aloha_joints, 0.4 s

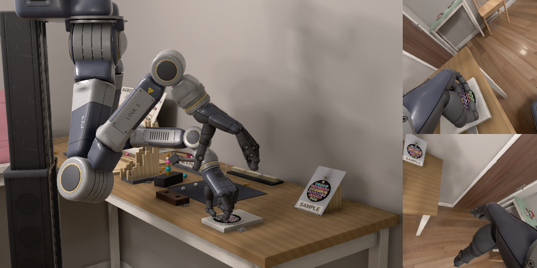R joints 95 24 -56 129 41 -103 -12, 348 -350 252, 0 0 -100, 100 0 0, 96, tips 15 -12 123, 21 106 124, 4 106 125, -13 107 122, -28 104 102. L joints -13 1 -15 90 22 -60 -37, 377 -31 20, 0 -1 -100, -50 86 -1, 13, tips 17 -27 107, 18 -65 108, 6 -45 63, -10 -43 56, -22 -42 51. Torso joints 732. Base. Camera 182 -1493 528, 10 98 -18, 99 -11 -2
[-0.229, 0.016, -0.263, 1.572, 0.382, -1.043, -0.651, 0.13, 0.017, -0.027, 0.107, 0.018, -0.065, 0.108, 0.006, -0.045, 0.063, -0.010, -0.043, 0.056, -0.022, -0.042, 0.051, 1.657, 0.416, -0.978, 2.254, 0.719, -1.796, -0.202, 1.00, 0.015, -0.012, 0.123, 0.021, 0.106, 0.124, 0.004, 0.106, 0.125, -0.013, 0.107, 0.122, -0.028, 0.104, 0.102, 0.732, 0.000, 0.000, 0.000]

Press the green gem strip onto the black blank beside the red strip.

[-0.228, 0.019, -0.263, 1.545, 0.382, -1.020, -0.656, 0.00, 0.017, -0.031, 0.105, 0.019, -0.059, 0.106, 0.006, -0.045, 0.063, -0.011, -0.042, 0.056, -0.021, -0.042, 0.051, 1.657, 0.416, -0.979, 2.254, 0.719, -1.796, -0.201, 1.00, 0.015, -0.012, 0.123, 0.021, 0.106, 0.124, 0.004, 0.106, 0.125, -0.013, 0.107, 0.122, -0.028, 0.104, 0.102, 0.732, 0.000, 0.000, 0.000]
